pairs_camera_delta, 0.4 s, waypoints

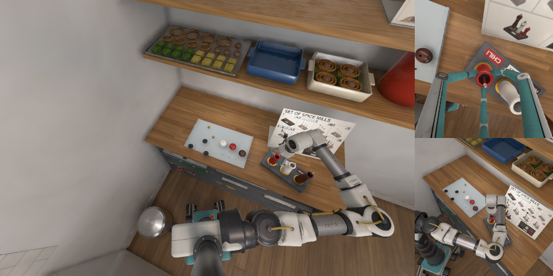R 442 128 966, 6 38 92, 83 50 -25, 32, tips 0 -22 199, 20 12 199, -19 11 199. Base. Camera 1012, -1 -49 -87

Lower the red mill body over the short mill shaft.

position x=-1 y=-10 z=-18 rotation rx=-0.1 ry=-0.2 rz=-0.3 grip=+6 thumb thumb_x=+0 thumb_y=-4 thumb_z=+0 index index_x=+3 index_y=+2 index_z=+0 middle middle_x=-3 middle_y=+2 middle_z=+0 | base forward=+0 left=+0 turn_left=+0.0
